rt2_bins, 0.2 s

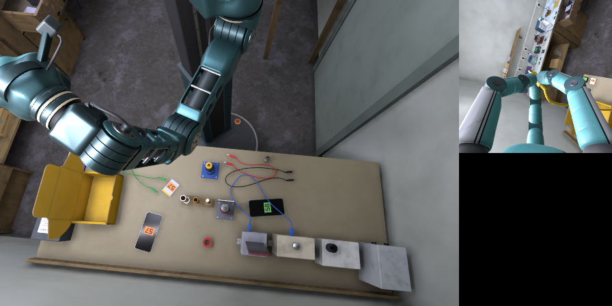R 79 -482 747, -91 -29 -31, 29 9 -95, 3, tips 0 -6 149, 10 5 152, -10 6 151. Base. Camera 497 -331 1072, -23 18 -95, 59 81 1

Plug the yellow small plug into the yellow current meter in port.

0 128 128 128 128 128 128 255 128 128 128 128 128 128 128 128 128 128 128 128
